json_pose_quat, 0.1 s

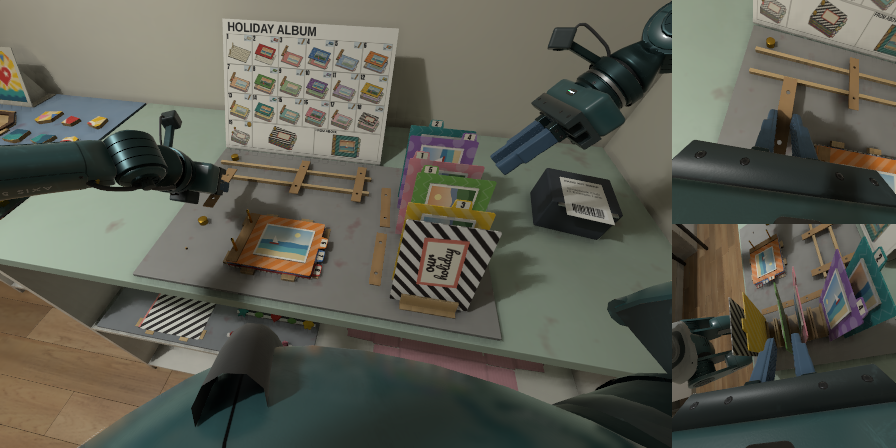R 394 -352 203, 9 64 -76, 89 -40 -23, 22. L 605 104 72, 58 -27 -77, -42 -91 0, 20. Base. Head -14 49. Camera 105 -19 470, 64 -16 -75, -25 -97 0
{"right": {"position": [0.394, -0.352, 0.203], "rotation": [0.270, -0.810, -0.475, -0.214], "gripper": 0.022}, "left": {"position": [0.605, 0.104, 0.072], "rotation": [0.072, 0.918, -0.205, 0.333], "gripper": 0.020}, "base": [0.000, 0.000, 0.000], "head": [-0.248, 0.849]}

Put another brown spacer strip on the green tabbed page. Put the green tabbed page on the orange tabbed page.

{"right": {"position": [0.392, -0.352, 0.197], "rotation": [0.273, -0.808, -0.475, -0.217]}, "left": {"gripper": 0.000}, "head": [-0.246, 0.847]}
